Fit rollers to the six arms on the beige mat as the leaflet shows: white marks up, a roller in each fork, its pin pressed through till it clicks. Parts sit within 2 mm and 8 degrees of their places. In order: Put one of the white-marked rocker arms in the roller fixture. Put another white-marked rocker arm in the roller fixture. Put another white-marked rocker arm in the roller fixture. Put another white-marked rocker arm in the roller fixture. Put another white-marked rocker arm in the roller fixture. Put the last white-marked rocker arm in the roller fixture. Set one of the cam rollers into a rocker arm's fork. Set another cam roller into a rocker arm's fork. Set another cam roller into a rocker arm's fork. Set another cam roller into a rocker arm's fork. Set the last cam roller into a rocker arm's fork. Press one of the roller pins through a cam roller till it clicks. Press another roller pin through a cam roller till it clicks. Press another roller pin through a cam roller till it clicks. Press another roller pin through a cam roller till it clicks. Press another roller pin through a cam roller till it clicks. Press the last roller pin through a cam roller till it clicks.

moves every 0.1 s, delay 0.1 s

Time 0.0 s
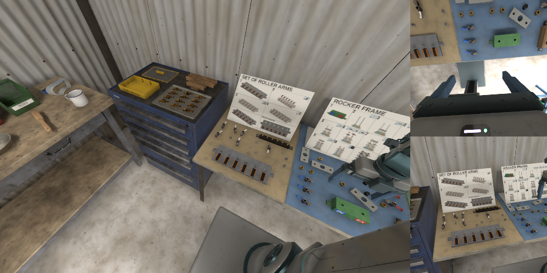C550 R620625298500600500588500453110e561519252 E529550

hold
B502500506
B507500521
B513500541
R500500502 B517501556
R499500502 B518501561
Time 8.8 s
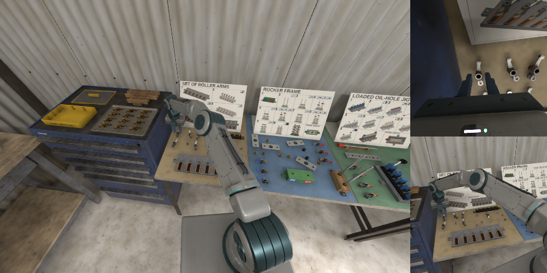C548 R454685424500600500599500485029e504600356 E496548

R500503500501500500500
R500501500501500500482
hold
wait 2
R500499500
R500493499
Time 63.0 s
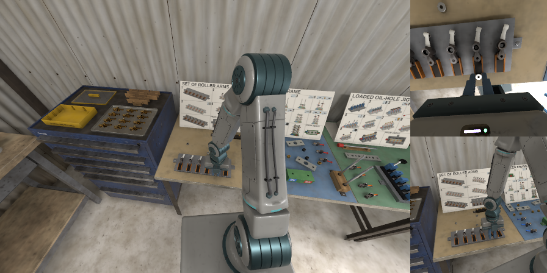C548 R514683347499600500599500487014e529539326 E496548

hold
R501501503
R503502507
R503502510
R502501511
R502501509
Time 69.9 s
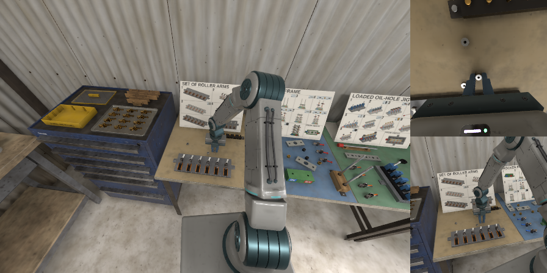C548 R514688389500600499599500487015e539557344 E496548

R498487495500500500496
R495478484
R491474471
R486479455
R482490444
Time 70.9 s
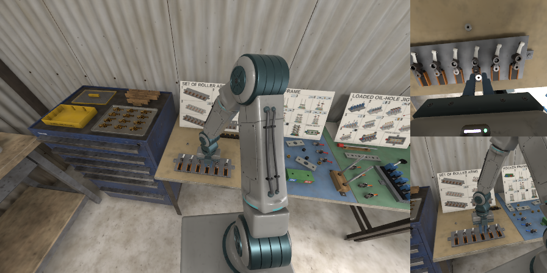C548 R503679354500600500599500487014e525540326 E496548

R496509488
R498505495
hold
R500501500
hold
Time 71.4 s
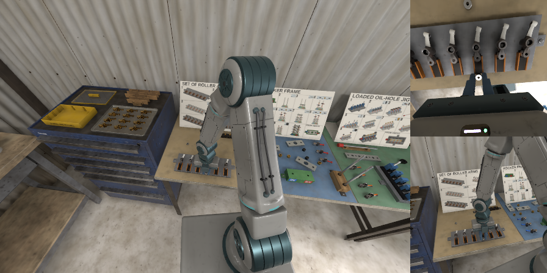C548 R501683349499600499599500487014e522541327 E496548

hold
hold
R501500503
R502501507
R503502511
R502501512
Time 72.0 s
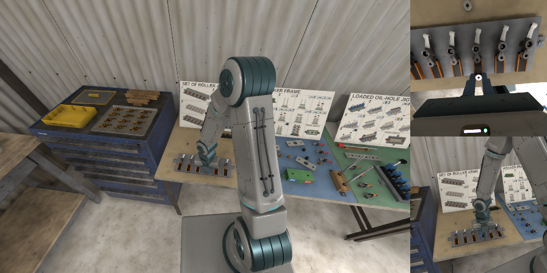C548 R502683351499600499599500487014e523542328 E496548

R501500509
R501500504500500500510
R500500502500500500507e503501502
Re503500501
hold
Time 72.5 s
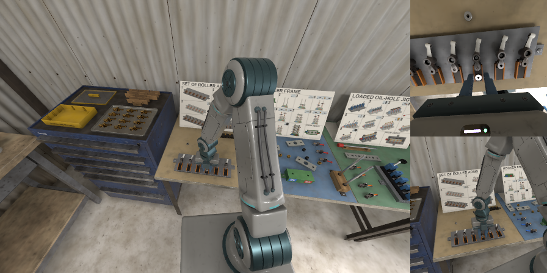C548 R502683354499600499599500487021e524542329 E496548

R500500498
R500500493
R499500489
R498500488
R498500490500500500500
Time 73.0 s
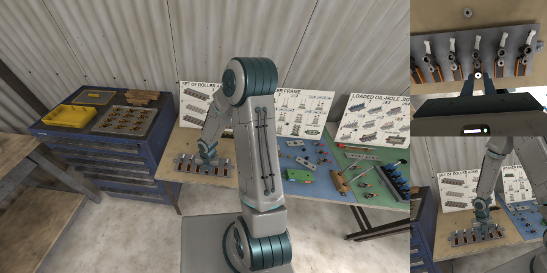C548 R502683351499600499599500487021e523541328 E496548

R499500494
hold
hold
R500500500500500500487
hold
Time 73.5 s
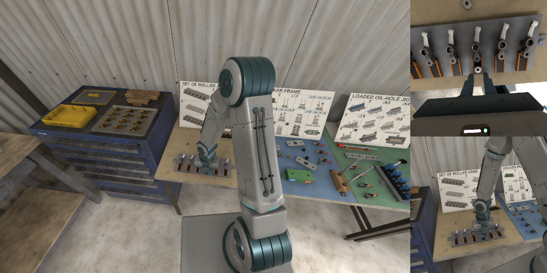C548 R501683349499600499599501487019e522541327 E496548

hold
hold
R501499501
R501499504
R501500508
R502500511
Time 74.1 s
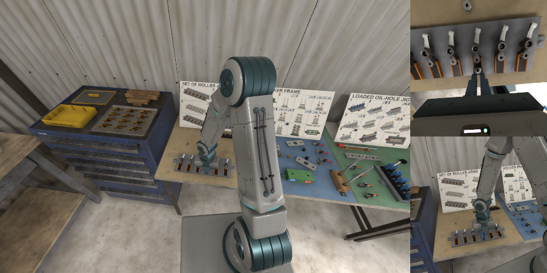C548 R502683350499600500599500487007e522541328 E496548

R502500512
R502500511
R501500510
R501500508
R501500505
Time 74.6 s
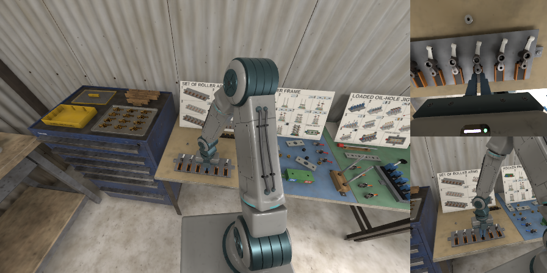C548 R502683356499600499599501487007e525543330 E496548

hold
R500500502
hold
hold
R500499499
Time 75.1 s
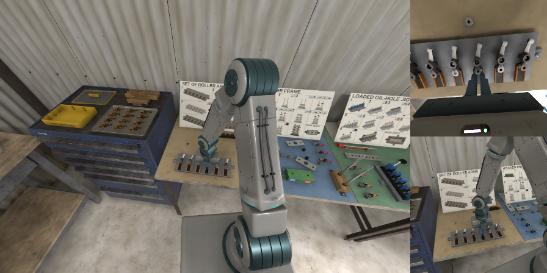C548 R502683356499600499599500487007e525543330 E496548

R500497498
R500494499
R500491503
R503487515
R505486528500500500521
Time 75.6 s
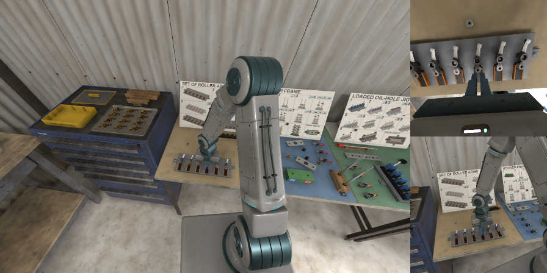C548 R503680358499600500599500487007e527541328 E496548

R509490545e522509512
R510496557
R512499564
R512500565
R512502562
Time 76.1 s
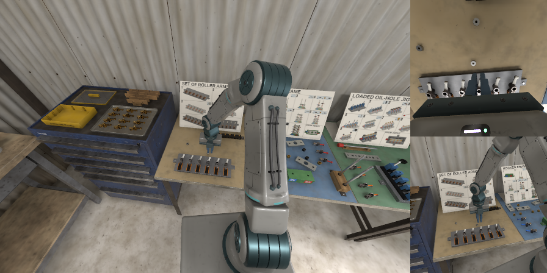C548 R508677386500600499599500487015e537550338 E496548

R511505558
R509511547
R506515535
R504517522
R502514512
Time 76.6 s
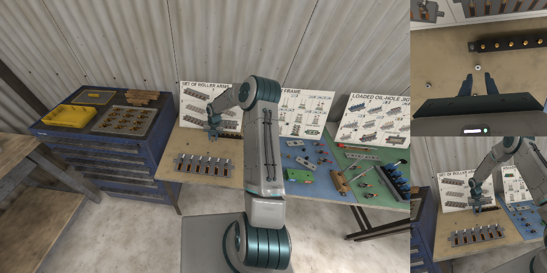C548 R511683408500600499599500487028e539564348 E496548

R501508505
hold
R500500500
hold
hold
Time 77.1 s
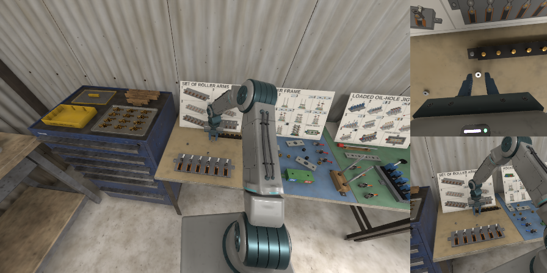C548 R512685409500600500599500487028e538566350 E496548

hold
R499502500e504502501
R499504499
R500507499
R500507499
R500506500
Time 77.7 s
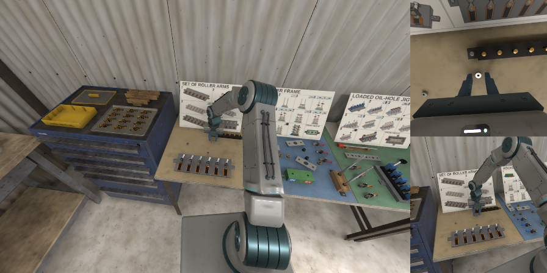C548 R511687409500600500599500487028e539568351 E496548

R500503501
R500502500
R500501500500500500483
hold
hold
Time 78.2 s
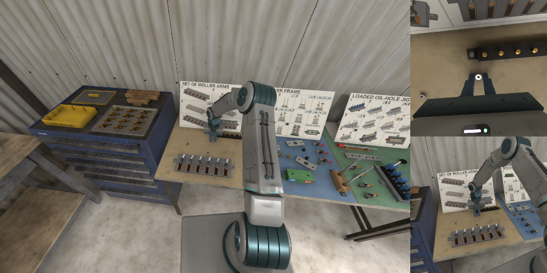C548 R511689409500600500599500487014e539569351 E496548

hold
R500498499
R499493498
R498486495
R493478484
R488474469
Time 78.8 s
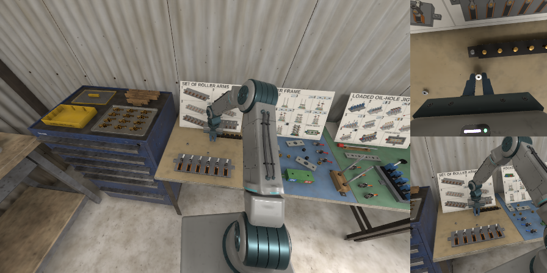C548 R510684406500600500599500487014e539564348 E496548

R480479451
R475489437
R472497430
R472500429
R473502432
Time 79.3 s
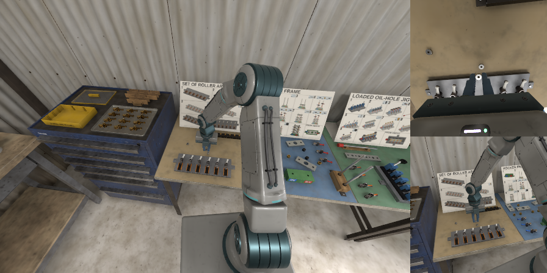C548 R498678376500600500599501487014e529546334 E496548

R476504437
R480507449
R485510462
R490511477
R495509487
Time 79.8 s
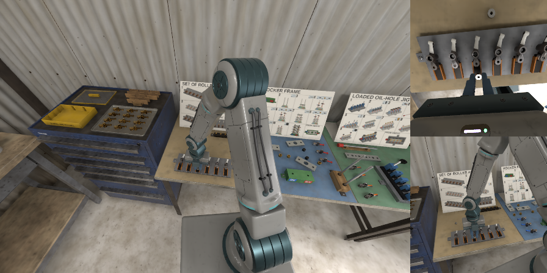C548 R490681352500600500599500487014e517542327 E496548

R498505494
R500502498
hold
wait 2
R501501503
R502502506
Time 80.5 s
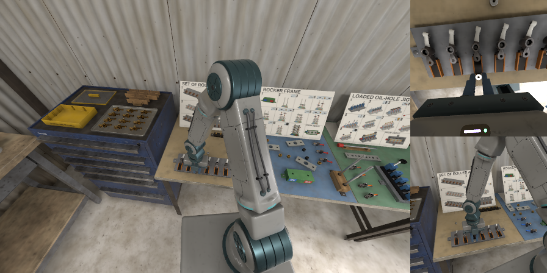C548 R489683350500600500599500487014e515543327 E496548

R502502510e507504507
R502501511
R502500509
R501500505500500500510
R500500502500500500507
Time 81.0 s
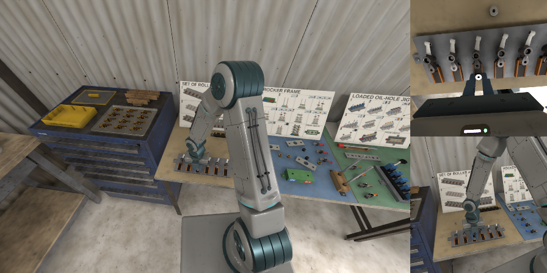C548 R490683355499600499599500487014e518544330 E496548

hold
hold
R500500499
R499500494
R499500489
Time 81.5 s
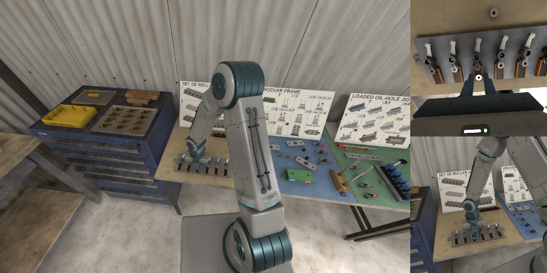C548 R490683355499600499599500487021e518544330 E496548

R499500487
R499499490
hold
R499500498
hold
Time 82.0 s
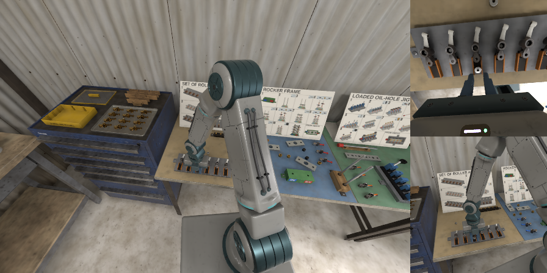C548 R489683351500600499599500487021e516543328 E496548

R500500500500500500487
hold
hold
hold
R500500502
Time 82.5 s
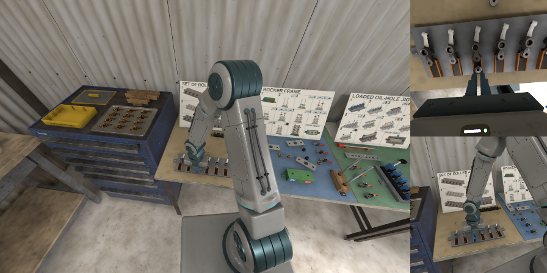C548 R489683350499600499599500487007e516543328 E496548

R501500506
R502500509
R502500511
R501500511
R502500511
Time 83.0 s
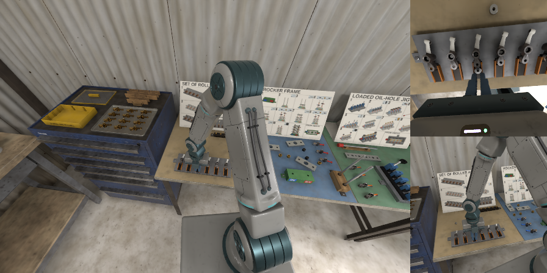C548 R490683355499600499599500487007e518544330 E496548

R502500509
R501500507
R500500504
hold
hold
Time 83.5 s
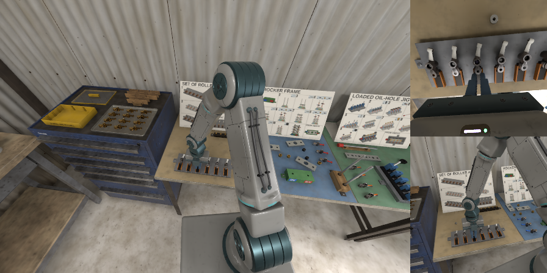C548 R490683358500600499599500487007e519545331 E496548

hold
R500499499
R500497498
R501494499
R502491503
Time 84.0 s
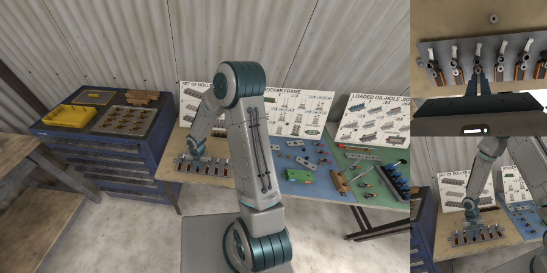C548 R490682357499600500599500487007e519544330 E496548

R508487515
R515486529500500500521
R523492543
R526501551
R524511547
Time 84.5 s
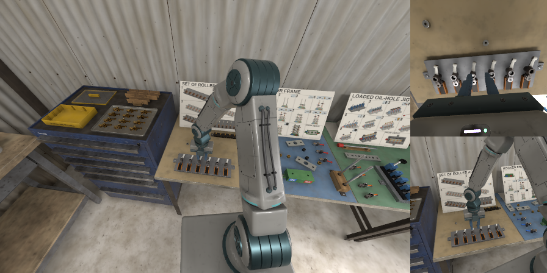C548 R498678373500600500599500487028e529546334 E496548

R519516537e516523522
R512516522
R506513513
R502508505
hold
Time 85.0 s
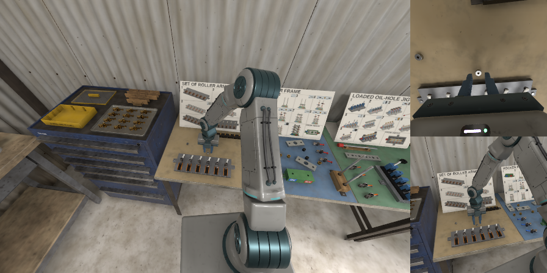C548 R504685385500600499599500487028e533554342 E496548

hold
R500500500
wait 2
R500502500
R500504501
R500506501
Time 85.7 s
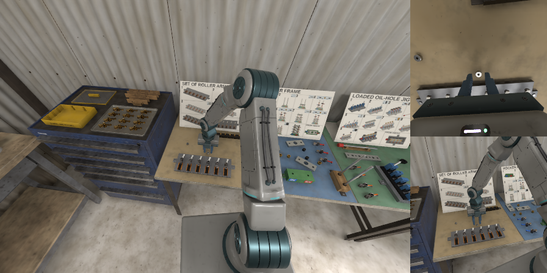C548 R504685385500600500599500487028e533555342 E496548

R500507501
R500505500
R500503500
R500502500
R500501500500500500483
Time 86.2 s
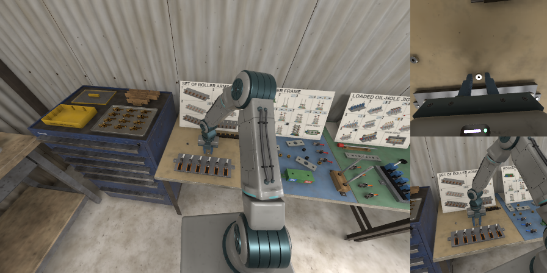C548 R504688385500600500599500487028e532556343 E496548

hold
hold
hold
R500499499
R499494499
R497487496
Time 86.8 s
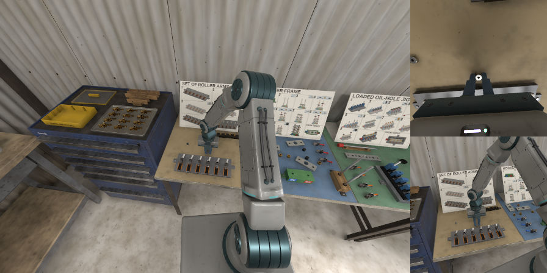C548 R504688385500600500599500487014e532556343 E496548

R490478488
R481474476
R469480463
R460490453
R458498451
